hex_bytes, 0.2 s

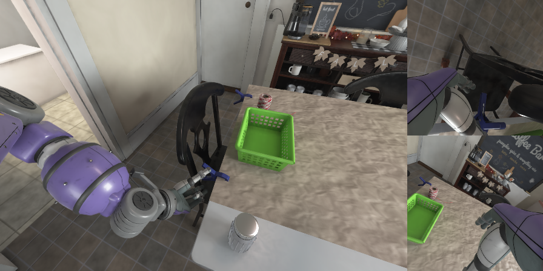R 298 116 179, 0 100 0, 52 0 85, 96, tips 15 -12 123, 21 106 124, 4 106 125, -13 107 122. L 3 449 267, 80 6 60, 11 -99 -5, 96, tips 15 12 123, 23 -106 124, 6 -106 125, -10 -40 67. Camera 434, 0 70 72, 100 0 0

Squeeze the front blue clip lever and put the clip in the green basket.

7FF8008008008008000008008008008008008008008008008008008008217FF83D84C86C8B6000800800800800800800800800800800800800
